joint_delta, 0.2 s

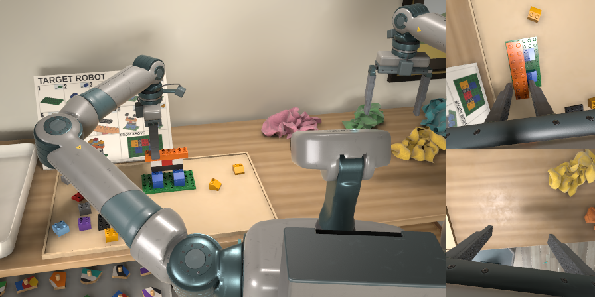R joints 134 29 -121 71 -53 97 -146, 654 -259 259, 0 0 -100, 0 -100 0, 128. L joints 118 54 -106 87 105 -98 -45, 625 419 117, 1 0 -100, -97 -22 -1, 38. Torso joints 446. Base. Camera -571 167 859, 85 3 -52, 5 -100 1

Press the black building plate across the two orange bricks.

R500500500501500500501500 L528508506500512468575507 B500500500
